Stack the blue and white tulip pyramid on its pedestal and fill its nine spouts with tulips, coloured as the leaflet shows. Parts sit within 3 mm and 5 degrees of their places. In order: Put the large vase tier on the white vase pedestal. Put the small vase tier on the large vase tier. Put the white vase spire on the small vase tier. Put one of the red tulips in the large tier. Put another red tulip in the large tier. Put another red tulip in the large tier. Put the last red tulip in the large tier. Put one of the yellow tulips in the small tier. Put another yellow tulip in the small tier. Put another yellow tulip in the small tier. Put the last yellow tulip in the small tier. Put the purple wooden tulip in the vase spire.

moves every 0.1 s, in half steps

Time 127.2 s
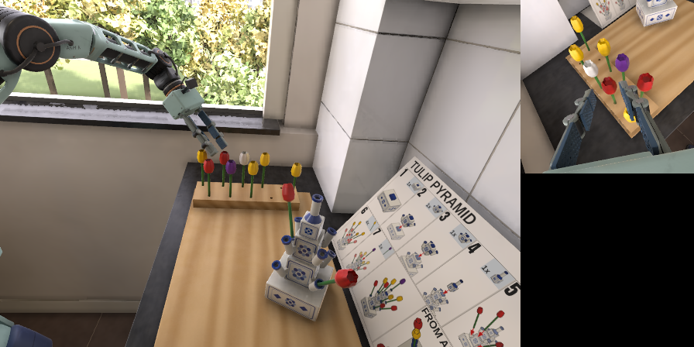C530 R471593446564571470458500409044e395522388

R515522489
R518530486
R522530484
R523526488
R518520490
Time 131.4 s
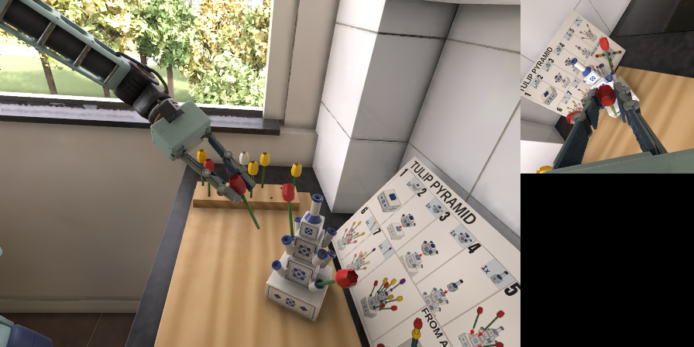C530 R493575361576550459438538432026e382491346

R514522418505508491500
R512518436504506494500
R507512456503504497500
R504508474501504497500
R502502488
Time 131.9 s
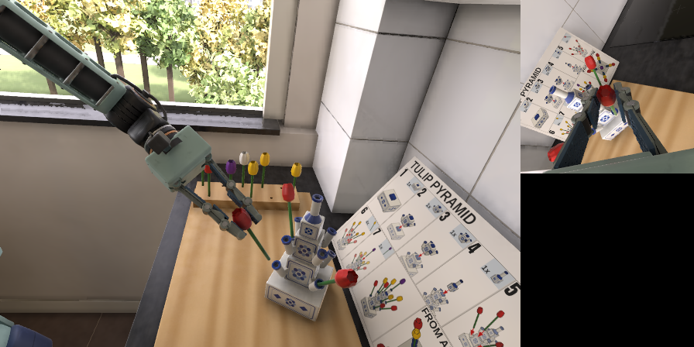C530 R496579346576548456436544436026e383491343

hold
hold
hold
hold
R503502501499500498500
R505504502
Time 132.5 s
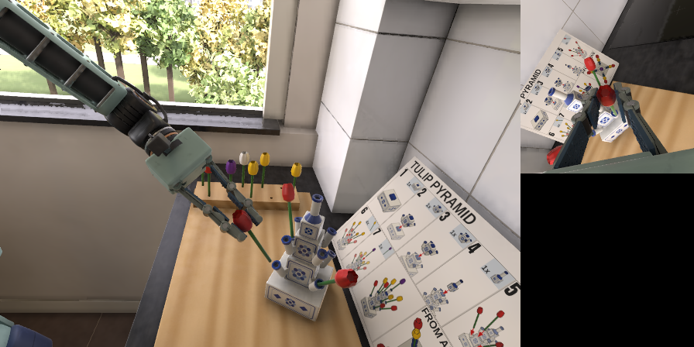C530 R497580345576547455436544437026e384491344

R508506503498502496500
R510506502
R507508501
R504508500499500498500
R505510502
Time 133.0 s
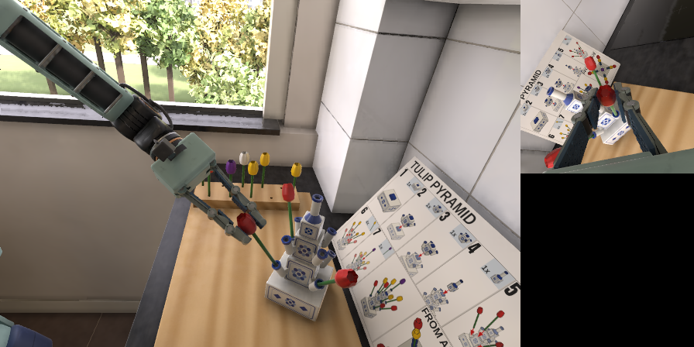C530 R499582346577545454437545437026e386493346

R508510503
R507510501
R504508500
R504510500
R505510502
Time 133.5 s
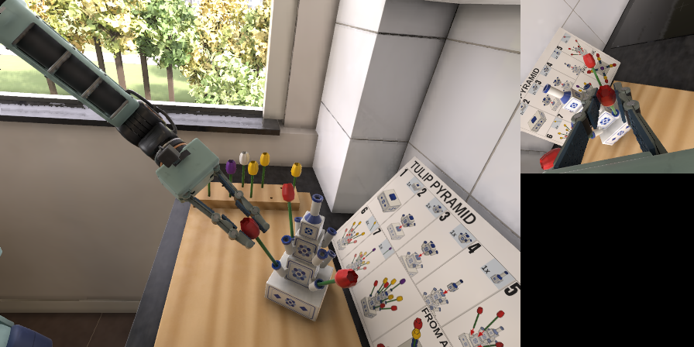C530 R500584346577545454437544437026e389494348

R505510502
R505510502
R505510502
R505510502
R505510502
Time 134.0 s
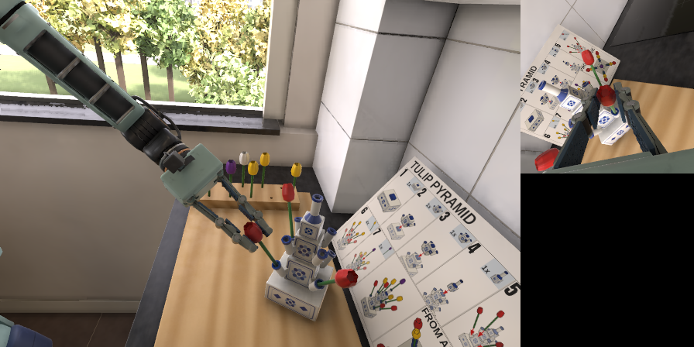C530 R502587347577545454437544437026e391495350

R504508500
R504508500
hold
R503502501
hold
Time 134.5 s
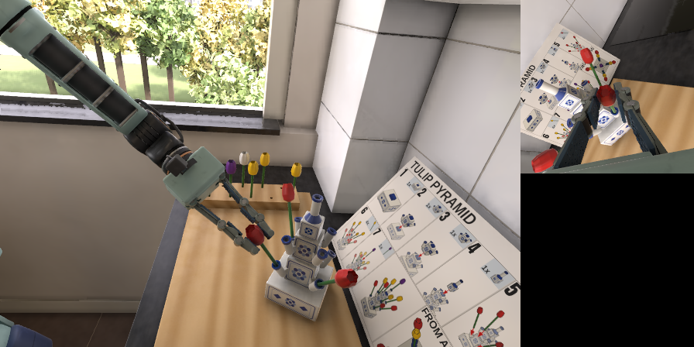C530 R502588347577545454437544437026e392496351

hold
R500502500500500500518
hold
hold
hold
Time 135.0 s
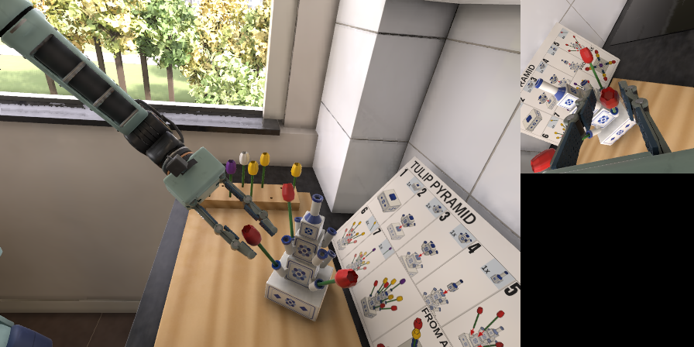C530 R502589347577545454437544437044e392496351

hold
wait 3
R493494503
R484488509
R470478517500498500500
R461472525497496499500
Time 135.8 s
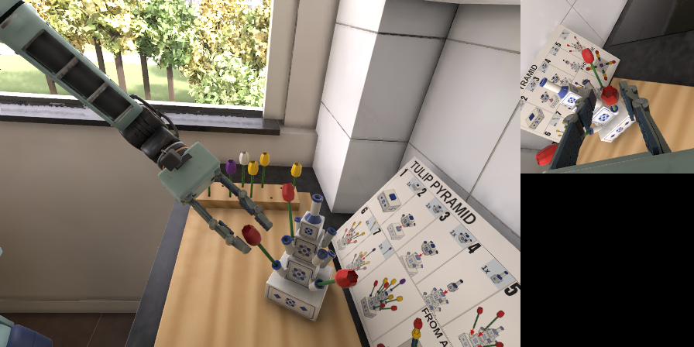C530 R499586349577545455437544436044e389495350

R454476535495490498500
R455488547492482497500
R458498555490476496500
R459506563487472495500
R462508564485470495500
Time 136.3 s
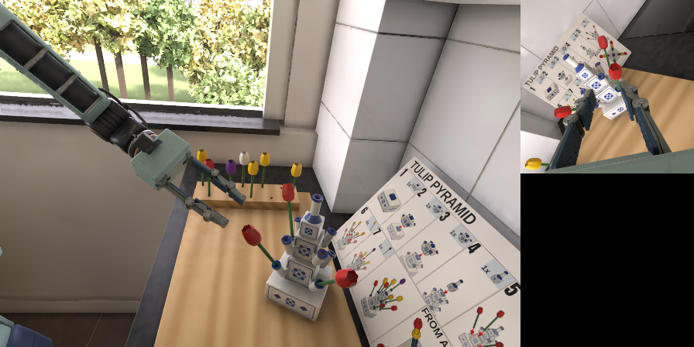C530 R488583360585539464449541425044e381492348

R461512566485468495500
R460512565487468495500
R459512567487466495500
R462512566485466495500
R464514565485468495500
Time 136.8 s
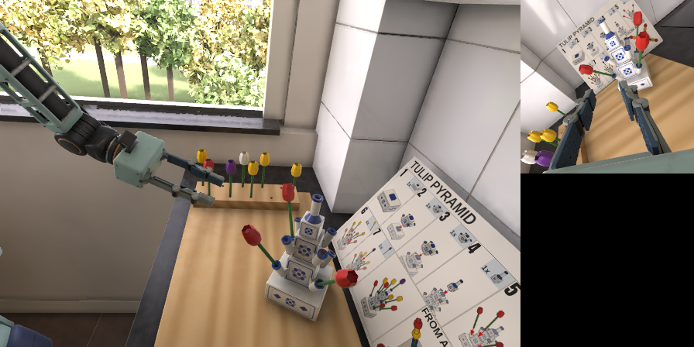C530 R477586378594531487477532408044e379492350

R466518568487468495500
R468518570487468495500
R471520571485468495500
R475522569484466494500
R477524570487466495500
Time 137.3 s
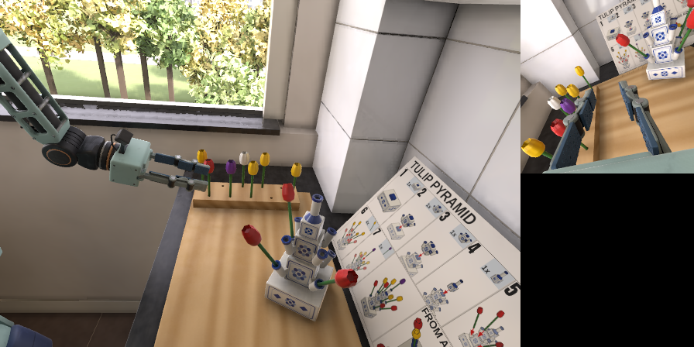C530 R468591399596525515510517402044e380494357

R476526573487466495500
R475524571487468495500
R478524568487468495500e506516530
R481520558488472496500
R484516546490478498500
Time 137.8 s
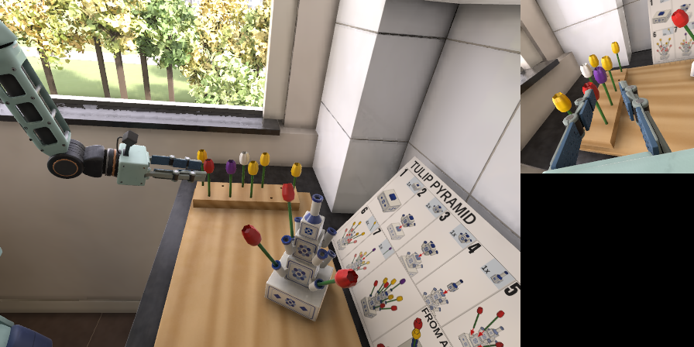C530 R462598417589524539539504408044e382498365

R490510532495484498500
R495508519497490497500
R497504508497496499500
hold
R500498500
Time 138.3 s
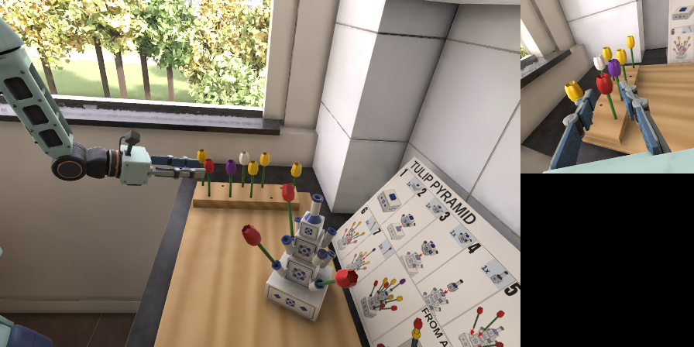C530 R460599422586524545546500411044e383500366

hold
hold
R506500504
R513500510
R523502514
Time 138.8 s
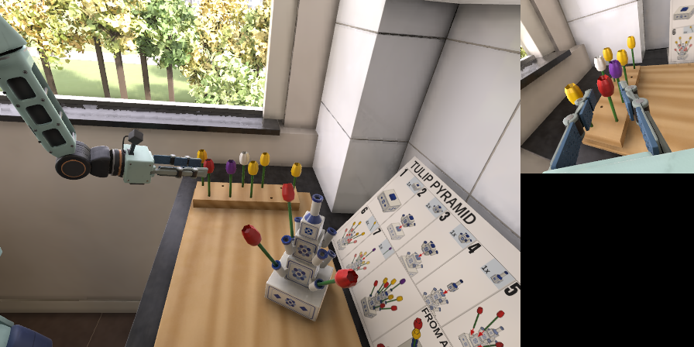C530 R461599423586524545546500411044e384500367

R528504516
R529508518
R527508517
R519506509
R512504504
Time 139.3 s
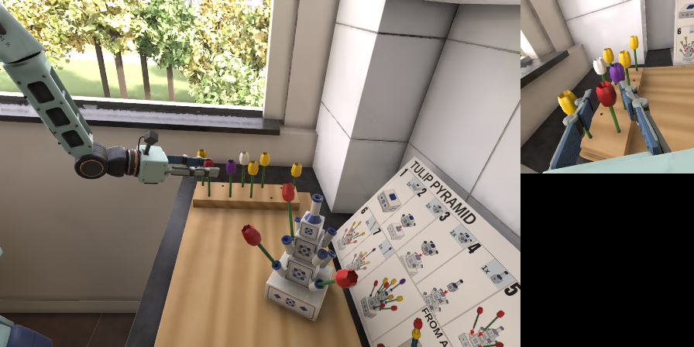C530 R469601427586524545546500411044e388503369

R505500502
hold
hold
R500500500500500500474
hold
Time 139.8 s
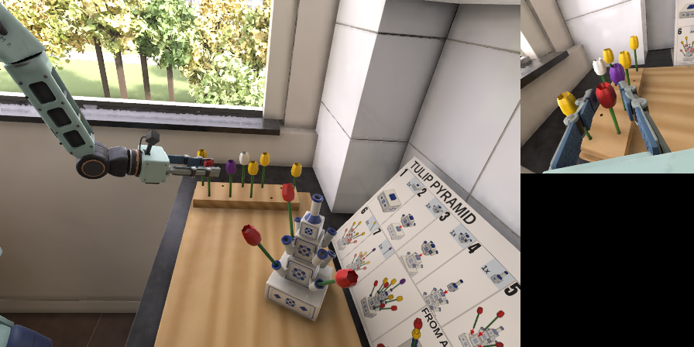C530 R469601428586524545546500411039e388503370

hold
hold
hold
hold
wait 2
R500490500
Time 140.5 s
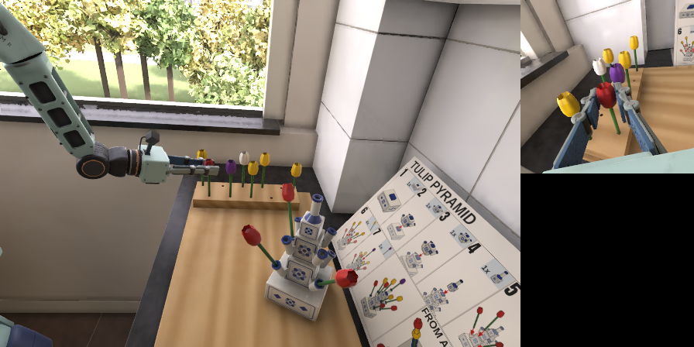C530 R469601428586524545546500411026e388503370

R500478500
R500460500
R504446498
R516440491499504503500
R532446482497508503500
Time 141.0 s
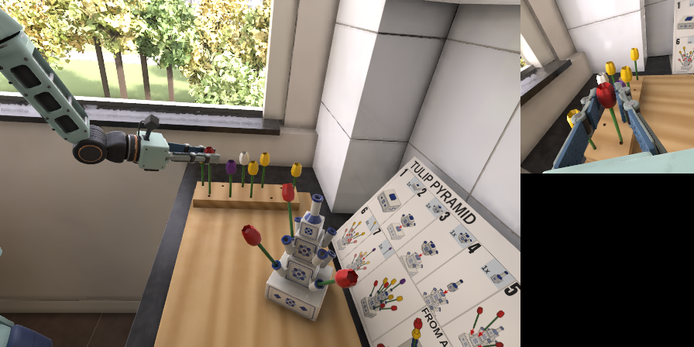C530 R470590427586525544545500411026e383497361

R553458471494512507500
R570470460493514509500
R582478453493518509500
R588482450491520510500
R589484450489520511500
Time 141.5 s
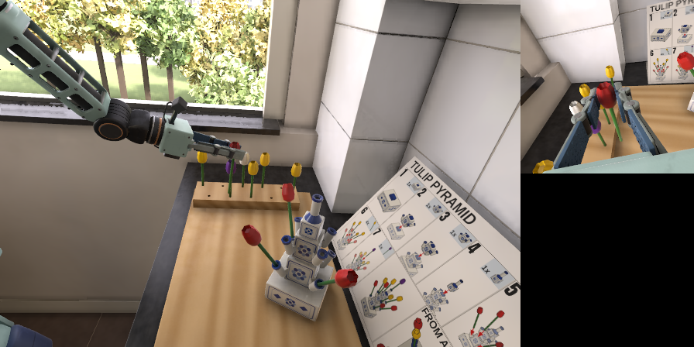C530 R490582416589535529532497405026e383494354

R589482450491520510500
R589482450491520510500
R589482450491520510500
R588482450491520510500
R588480450490520508500
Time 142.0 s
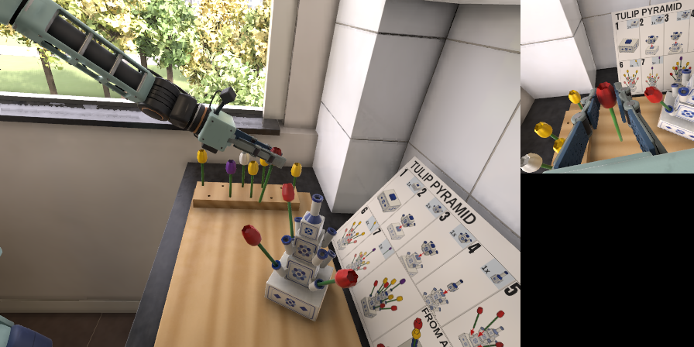C530 R514577402588546509514492401026e389498359

R588480452490520508500
R589482450491520510500
R584488447491518510500
R583492444489518511500
R578498443491518510500
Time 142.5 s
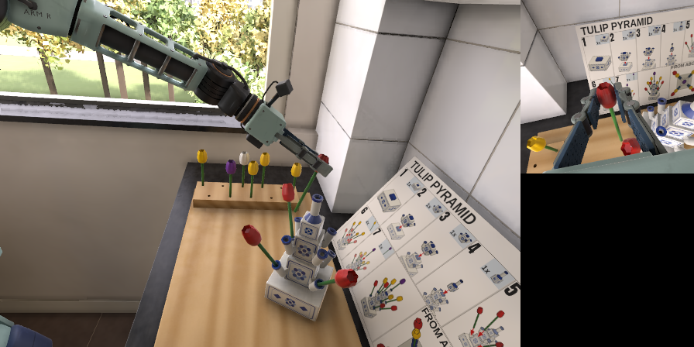C530 R538572388583554488497483401026e406506359

R575506441491520510500
R570512434490520508500
R567516433490518508500
R557518439492514508500
R543518447493512505500
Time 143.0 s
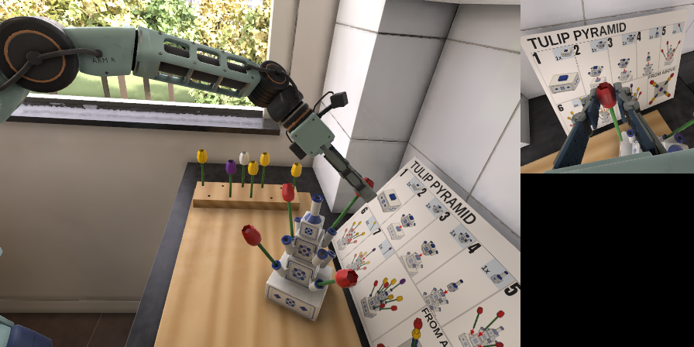C530 R556576371573561470482475405026e425523357

R528512464494510502500
R516506480496506502500
R507502491
hold
hold
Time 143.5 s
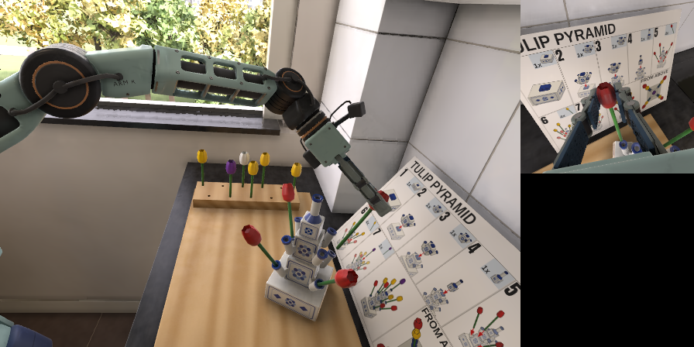C530 R561578366571561465478472407026e430529356

hold
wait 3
R498502501
R496506500
R493508499
R491512499
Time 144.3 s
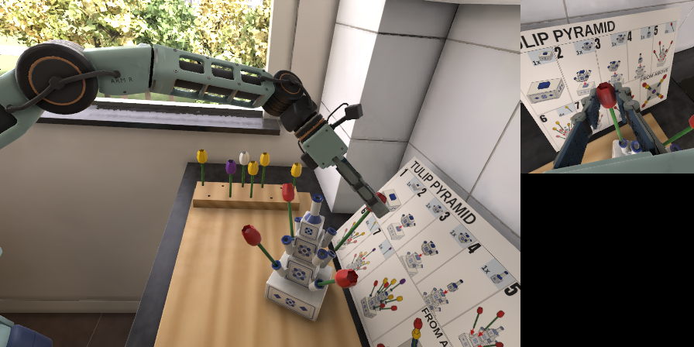C530 R560580366571561465478472407026e429528357

R488518498
R488522496
R487522495
R487522495
R488520496499498503500
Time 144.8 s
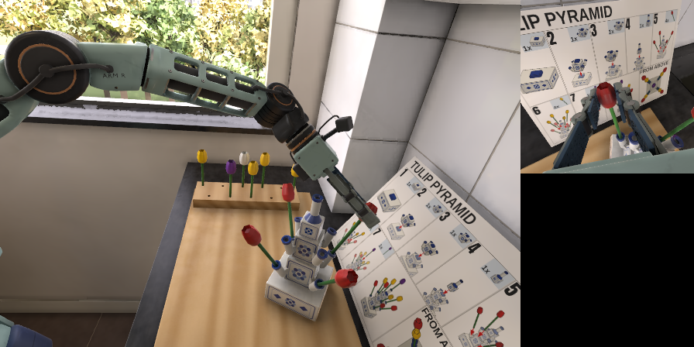C530 R557585365571561465478472407026e427525357

R490516498
R495510498500500500500
hold
R500502500
hold
hold
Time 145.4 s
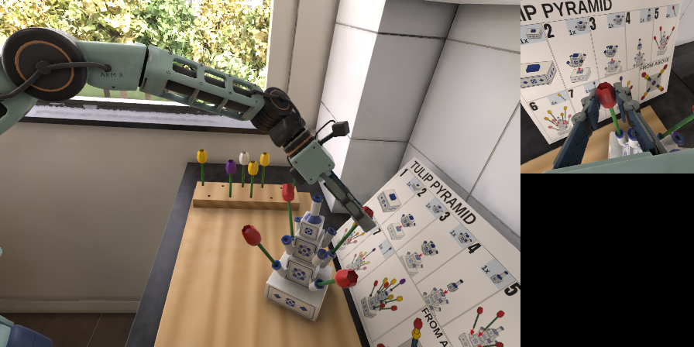C530 R555587364571561465479471406026e426524357

R500500500500500500518
hold
hold
hold
hold
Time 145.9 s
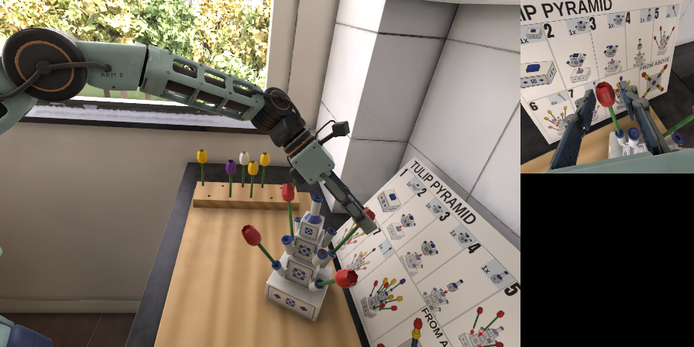C530 R555587364571561465479471406044e426524357

hold
R494492502
R488482507
R477468518500498500500
R466460527503496501500
R453460539503492503500
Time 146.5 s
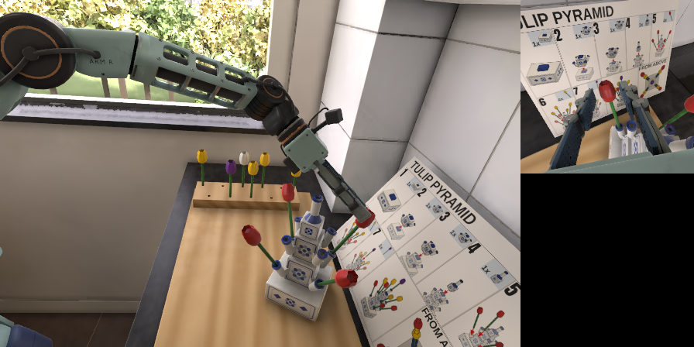C530 R551581368571562467481472406044e422519357

R443468550505488502500
R434478560508484503500
R427486565509480505500
R425488568509476507500
R421492570511476506500
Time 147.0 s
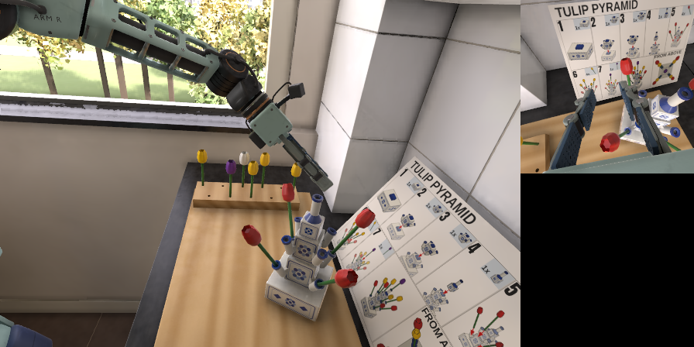C530 R532575384574566483497478402044e408505354

R423494569511476506500
R425500570509476507500
R430510571509476507500
R432520570511476506500
R434530571511476506500
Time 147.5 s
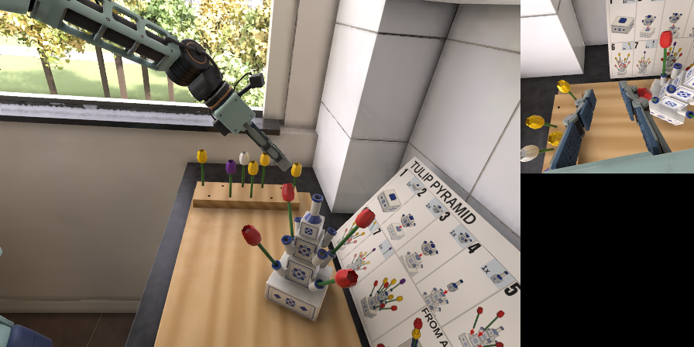C530 R512577403572569507521488403044e396497349

R437538567510476504500
R442546568509478505500
R443550565509478507500
R452546557509480505500
R462538544508484503500
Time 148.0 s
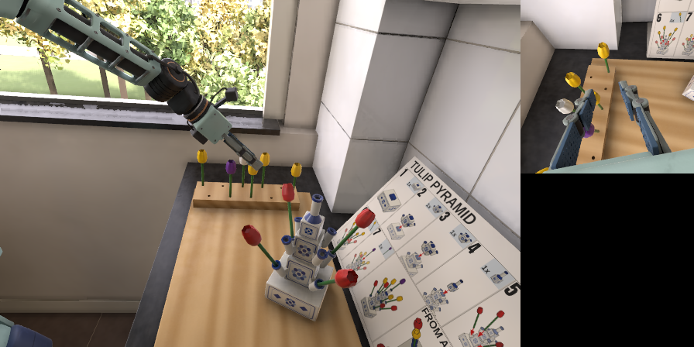C530 R497588421565571527540497409044e394496350

R474526530505488502500
R484514520503492503500
R494506507
R498502501
hold
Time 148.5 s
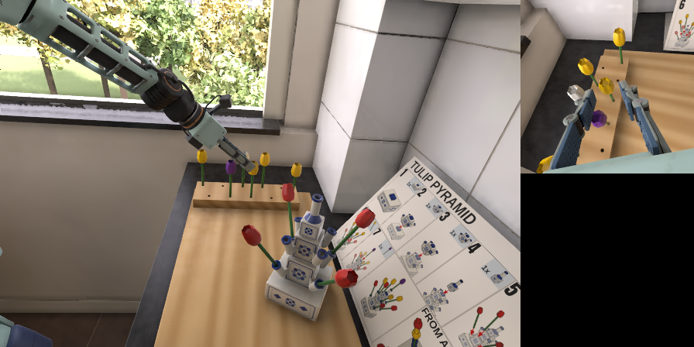C530 R493592425562571533546500411044e394497351

hold
R505506502
R509512505
R515522509
R520528511
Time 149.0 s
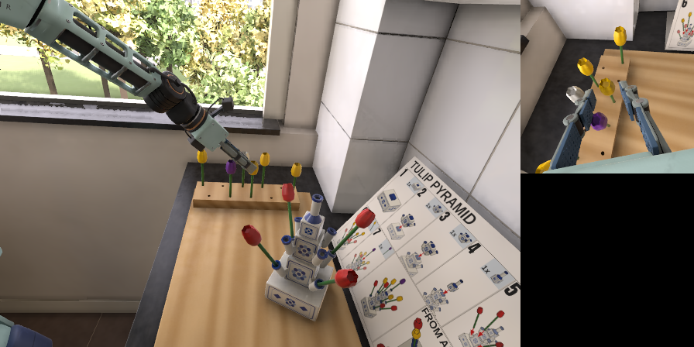C530 R494595427562571533546501411044e396498353

R525530513499500498500
R524528512
R517520510
R513510505
R505506502
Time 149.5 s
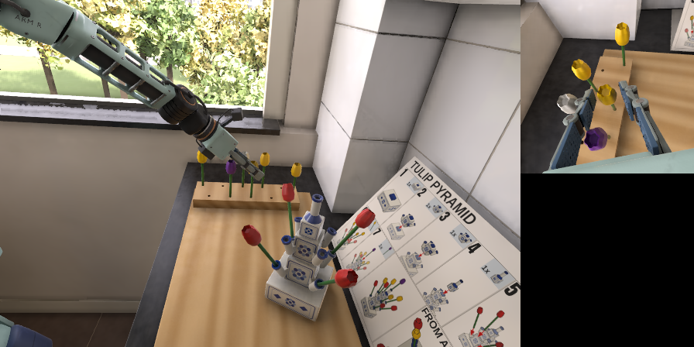C530 R500601429563571532546500411044e401503359

hold
hold
R500498500500500500474
hold
R500500500
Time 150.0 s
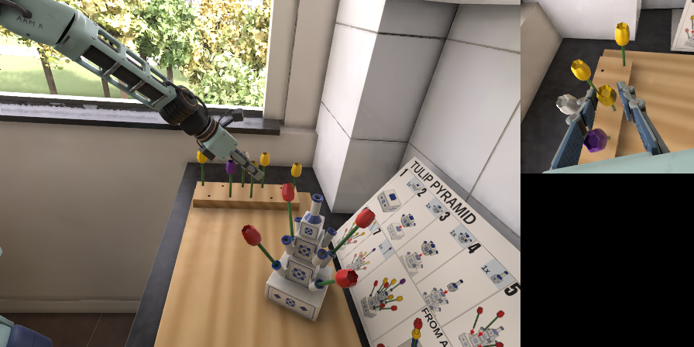C530 R500601429563571533546500411038e401503359

hold
hold
hold
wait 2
R500492500
R500480500
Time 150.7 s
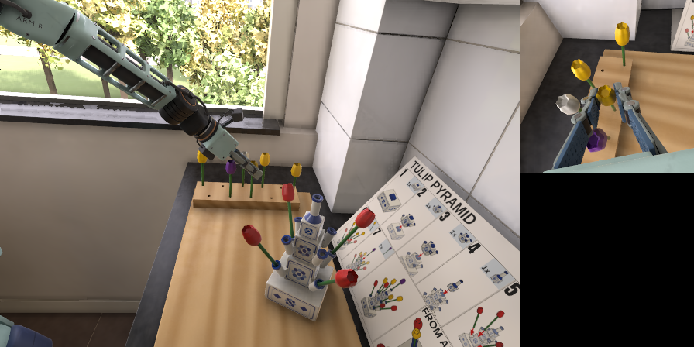C530 R500601429563571533546500411026e401503359

R500458500
R500444496
R501438487497502499500
R502436473495504498500
R503438455492508497500
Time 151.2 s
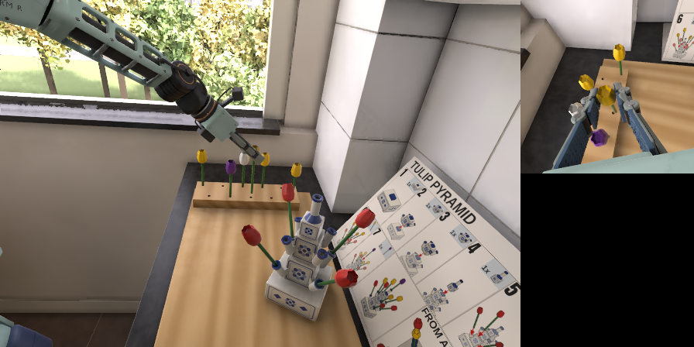C530 R500586426564571530545498411026e399499350

R506442437490510496500
R507446423489510494500
R505446418487510495500
R506446415487512495500
R508448416487512495500
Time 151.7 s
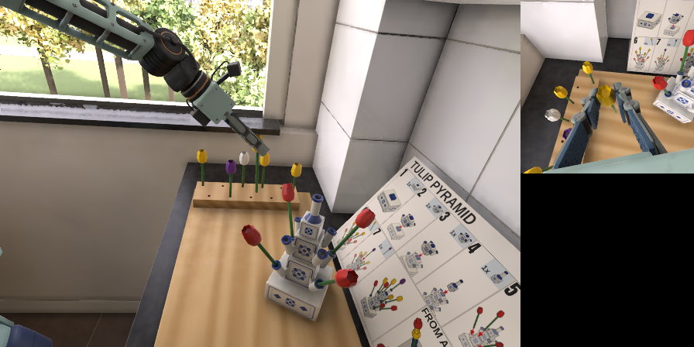C530 R501571406570570517536486408026e389492341

R517454417484512494500
R529458423484512494500
R542468430486514493500
R555478436486512493500
R563486448489510494500
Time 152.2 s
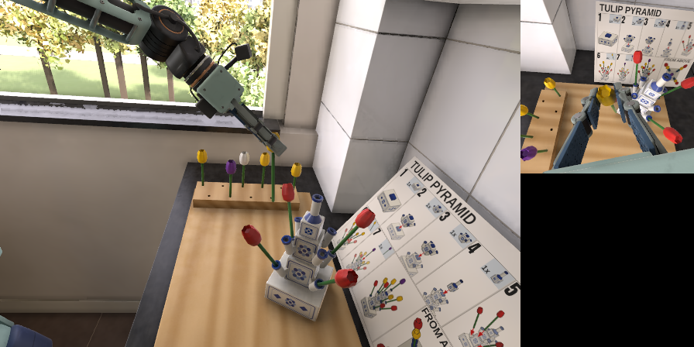C530 R510561386575567500524472407026e388491339

R562492457489510494500
R547496472491508495500
R528498484
R512498493498502496500
hold
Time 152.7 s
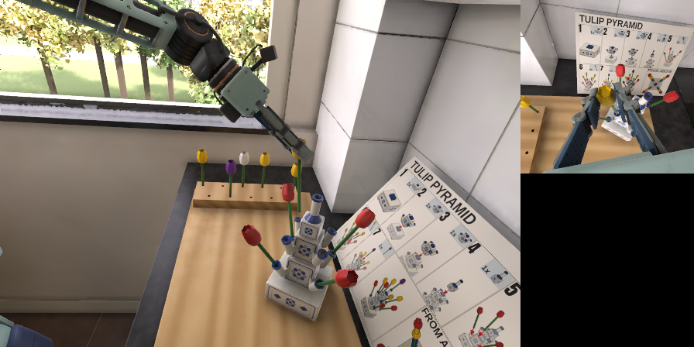C530 R521560379576564491518466408026e395494341

hold
R500500500
hold
hold
R499504498
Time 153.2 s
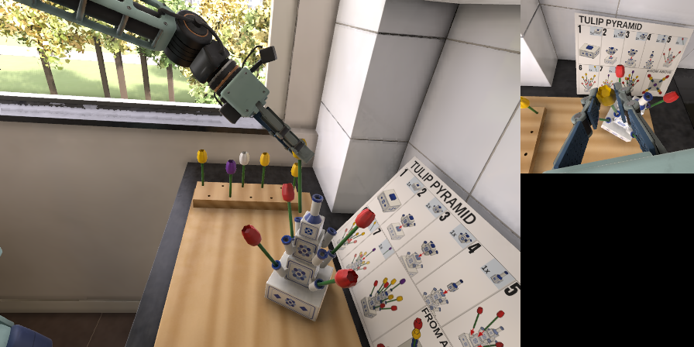C530 R521560379577563491517466408026e395494341

R500508496499500503500
R501512491
R502518490
R502524490
R503524492501500502500
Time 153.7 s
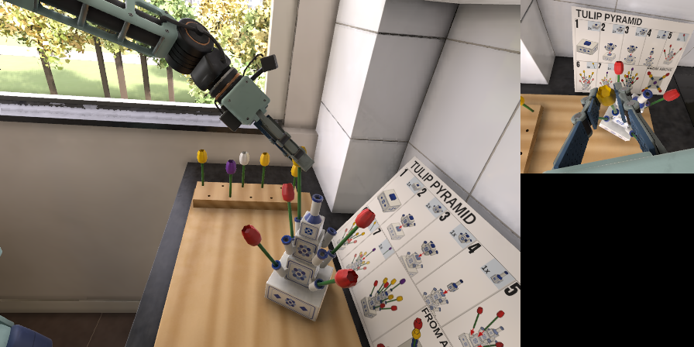C530 R521564377576564491518466408026e395495341

R502526490
R502526490
R501524493
R500516496
R500510496
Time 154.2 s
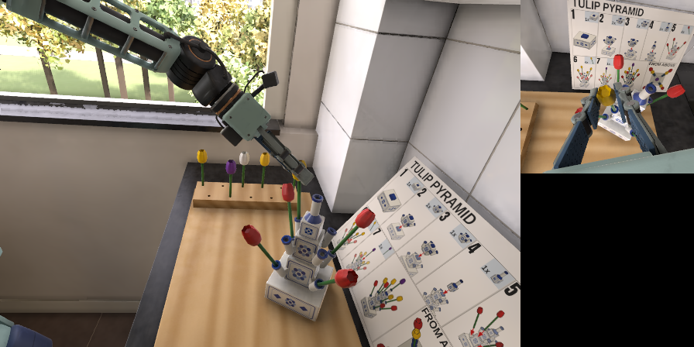C530 R522570375576565491518466408026e397495341

hold
hold
hold
R502504499498502501518
hold
R501504497500500500500
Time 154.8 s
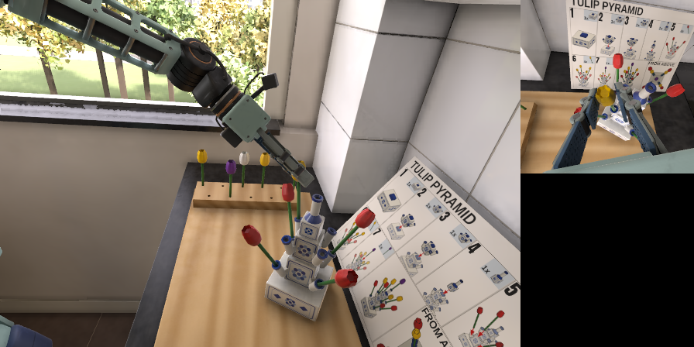C530 R522571375575565490518466408034e397496341

hold
hold
R501498502
hold
hold
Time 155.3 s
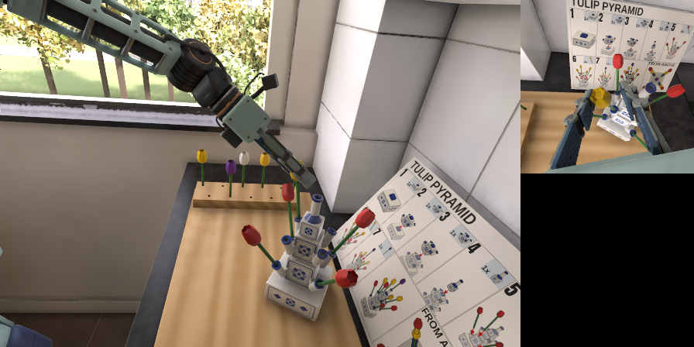C530 R522570374576565491518466408044e397495341

hold
R494492502
R486482504
R473468507
R462460514
R456468536504500500500
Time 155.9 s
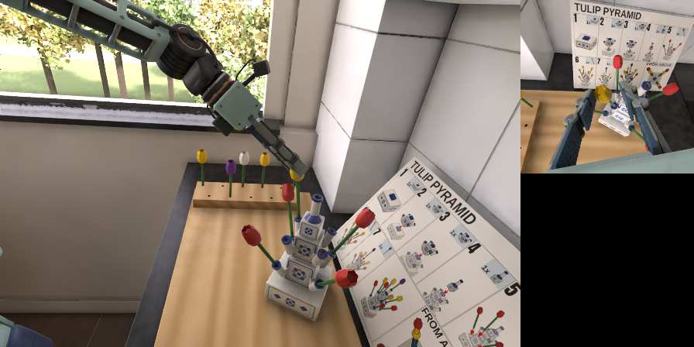C530 R518565376576565491518466408044e392493340

R457488559509500501500
R468518578512498502500
R478540587513498501500
R484552591513500501500e516516543
R484552591513498501500
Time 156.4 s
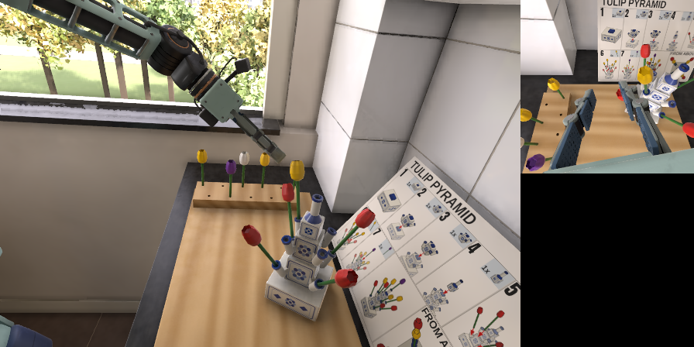C530 R509569396575566498519476405044e392494346

R481552595515498500500
R483552589515498500500
R483552589513498501500
R483550589515498500500
R481550590515498500500
